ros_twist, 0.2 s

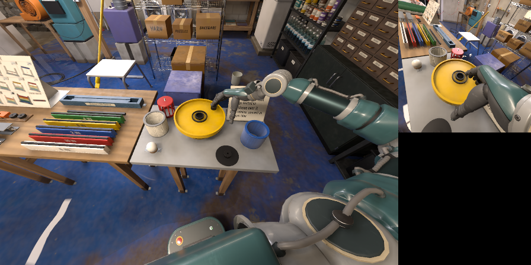R 485 -246 206, -4 37 -93, 95 30 8, 96, tips 15 -12 123, 21 106 124, 4 106 125, -13 107 122, -28 104 102. Base. Camera 123 -28 604, 58 -18 -80, -31 -95 0

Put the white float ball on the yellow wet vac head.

twist: {linear: {x: 0.103, y: 0.262, z: -0.065}, angular: {x: 0.04, y: -0.03, z: 0.51}}
gripper: {position: 0.096}
thumb: {thumb_x: 0.000, thumb_y: 0.000, thumb_z: 0.000}
index: {index_x: 0.000, index_y: 0.000, index_z: 0.000}
middle: {middle_x: 0.000, middle_y: 0.000, middle_z: 0.000}
ring: {ring_x: 0.000, ring_y: 0.000, ring_z: 0.000}
little: {little_x: 0.000, little_y: 0.000, little_z: 0.000}
cmd_vel: {linear: {x: 0.000, y: 0.000}, angular: {z: 0.00}}
